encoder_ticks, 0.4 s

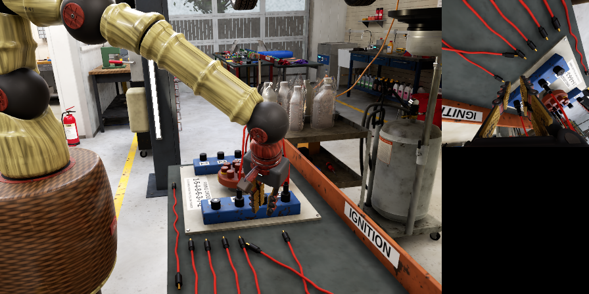R joints 20 3 92 31 28 63 -85, 608 -80 120, 6 43 -90, -77 59 23, 23. Torso joints 333. Base. Camera 479 -814 548, 3 94 -34, 100 -5 -4
2272,2082,3092,2396,2372,2769,1083,23,333,0,0,2048

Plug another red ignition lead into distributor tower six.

2234,2043,3118,2396,2223,2729,765,23,333,0,0,2048
